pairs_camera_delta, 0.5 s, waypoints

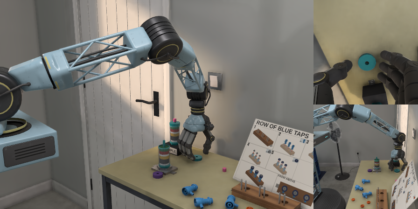R 179 208 1660, 2 97 25, -88 14 -45, 64, tips 0 -45 175, 30 42 178, 0 43 178, -30 42 178. Camera 1387, -2 -97 -25

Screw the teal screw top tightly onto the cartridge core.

position x=+0 y=+13 z=+4 rotation rx=+0.0 ry=+0.0 rz=-0.1 grip=-34 thumb thumb_x=+0 thumb_y=+26 thumb_z=-6 index index_x=+0 index_y=-15 index_z=-2 middle middle_x=+0 middle_y=-15 middle_z=-2 ring ring_x=+0 ring_y=-15 ring_z=-2
